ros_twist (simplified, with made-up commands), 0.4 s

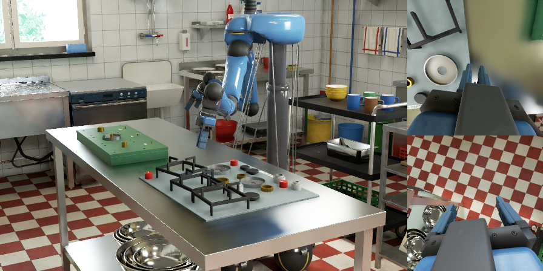R 396 -368 35, 51 -25 -82, -43 -90 0, 94. L 200 818 94, 23 9 -97, 35 -94 0, 18. Base. Camera -68 3027 650, 11 -97 -23, -99 -11 -1

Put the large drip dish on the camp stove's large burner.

right_twist: {linear: {x: 0.000, y: 0.001, z: 0.001}, angular: {x: 0.00, y: 0.00, z: 0.00}}
right_gripper: {position: 0.094}
left_twist: {linear: {x: -0.128, y: 0.066, z: -0.067}, angular: {x: -0.01, y: -0.01, z: 0.03}}
left_gripper: {position: 0.018}
cmd_vel: {linear: {x: 0.000, y: 0.000}, angular: {z: 0.000}}
